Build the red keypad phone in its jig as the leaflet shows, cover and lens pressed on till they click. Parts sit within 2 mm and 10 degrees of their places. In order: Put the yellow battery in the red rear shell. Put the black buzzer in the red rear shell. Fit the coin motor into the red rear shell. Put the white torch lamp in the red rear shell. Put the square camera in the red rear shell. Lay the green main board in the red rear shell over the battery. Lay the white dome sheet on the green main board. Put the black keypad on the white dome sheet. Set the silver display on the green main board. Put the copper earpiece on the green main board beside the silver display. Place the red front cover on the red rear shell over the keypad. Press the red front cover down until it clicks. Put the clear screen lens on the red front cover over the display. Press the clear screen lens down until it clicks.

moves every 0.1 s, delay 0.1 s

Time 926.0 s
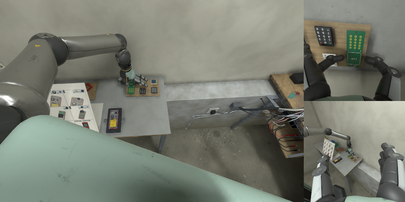C560 R595553290429516568569499573126t500425645i523574647m500574647r477574647e627588182 L464682384503600500400503497046t500532629i523398629m500469631r477398629e419575335 E519560

L501505504501499500500
L501505503
L499506502
L499507500
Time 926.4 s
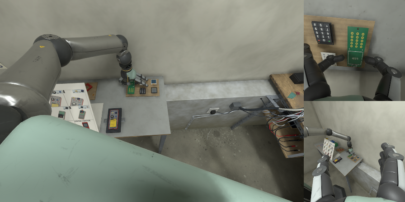C560 R595553290429516568569499573126t500425645i523574647m500574647r477574647e626588182 L464684386503600501400503496046t500532629i523398629m500469631r477398629e421576335 E519560

L499507499
L500506499
L500504499
L499502499
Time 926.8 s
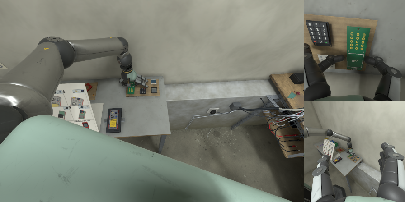C560 R595553290429516568569499573126t500425645i523574647m500574647r477574647e627588182 L464687386503600501400503496046t500532629i523398629m500469631r477398629e423578335 E519560

hold
hold
Lt500496500m500502500
Lt500493500m500505500
Lm500505500
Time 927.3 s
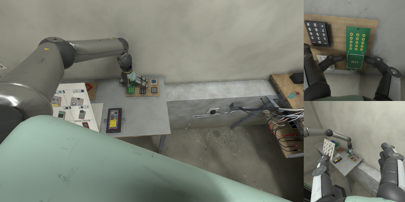C560 R595553290429516568569499573126t500425645i523574647m500574647r477574647e626588182 L464688386503600501400503496043t500531629i523398629m500470631r477398629e423578335 E519560

Lt500495500m500505500
Lt500501500i500501501m500501499r500501501
Li500502502r500502502
hold
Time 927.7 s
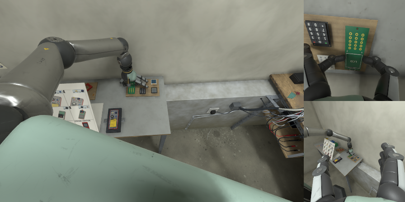C560 R595553290429516568569499573126t500425645i523574647m500574647r477574647e626588182 L464688386503600501400503496038t500528629i523398629m500472631r477398630e423578335 E519560

L499498499t500500499i500502502m500501500r500502502
L499496499i500501501
L499494500t500499500
L499494500r500501501
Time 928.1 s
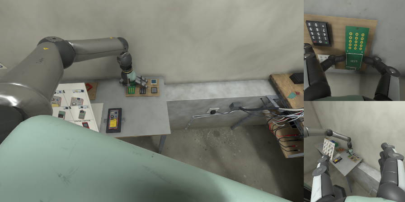C560 R595553290429516568569499573126t500425645i523574647m500574647r477574647e626588182 L464687386503600501400503496038t500529628i523400631m500473630r477400632e422578335 E519560

L500496499i500498498m500501500r500497497
L500498499t500496500m500505500
Lt500495500
Lm500505500
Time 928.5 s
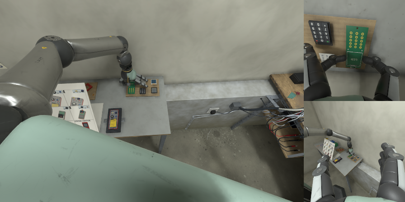C560 R595553290429516568569499573126t500425645i523574647m500574647r477574647e627588182 L464685386503600501400503496034t500527629i523400631m500476630r477398630e422577335 E519560

Lt500497500m500505500
Lt500497500m500505500
Lm500505500
Lt500497500m500505500
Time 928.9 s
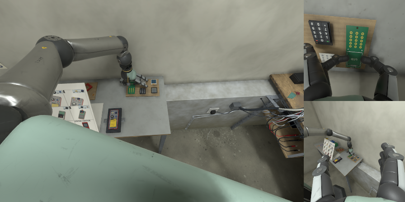C560 R595553290429516568569499573126t500425645i523574647m500574647r477574647e627588182 L464685386503600501400503496024t500523629i523400632m500482630r477397629e422577335 E519560

Lt500496500m500505500
Lt500496500m500505500
Lt500496499m500505500
Lt500496499m500505500
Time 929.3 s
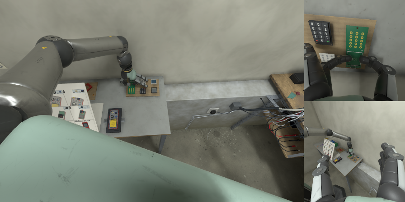C560 R595553290429516568569499573126t500425645i523574647m500574647r477574647e626588182 L464686386503600501400503496015t500519629i523400632m500487630r477397629e422577335 E519560

Lt500496499m500505500
Lt500496500m500505500
Lt500496500m500505500
Lt500495500
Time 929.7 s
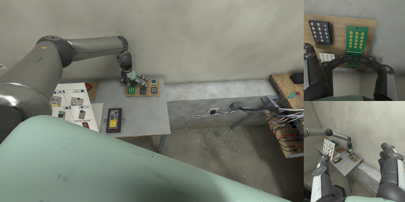C560 R595553290429516568569499573126t500425645i523574647m500574647r477574647e626588182 L464686386503600501400503496005t500515629i523400632m500493631r477397629e422577335 E519560

Lt500497500i500497497m500499500
Lt500502500m500491500
Lt500506500m500488500
Lt500510500i500496496m500487500
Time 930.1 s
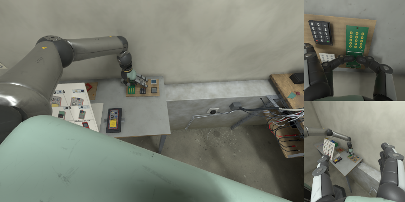C560 R595553290429516568569499573126t500425645i523574647m500574647r477574647e626588182 L464686386503600501400503496006t500513629i523400632m500490630r477397629e422577335 E519560

Lt500511500m500487500
Lt500512500m500488500
Lt500513500m500488500
hold
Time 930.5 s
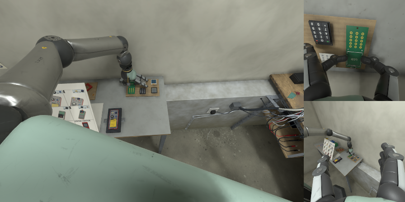C560 R595553290429516568569499573126t500425645i523574647m500574647r477574647e626588182 L464686386503600501400503496032t500525629i523400631m500475631r477397629e422577335 E519560

hold
hold
Lm500499500
hold
hold
